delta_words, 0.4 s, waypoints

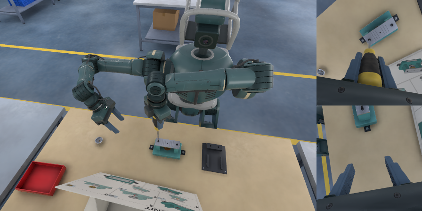R -178 641 474, 50 86 -9, -18 0 -98, 60. L -6 581 436, 1 100 1, 54 0 -84, 29. Base. Camera 790, 0 74 67, 100 1 0

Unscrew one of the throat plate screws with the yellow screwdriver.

R right 0 tipaway 0 L right 1 down 3 near 1 tipnear 1 ccw 56 close 29 B501500500
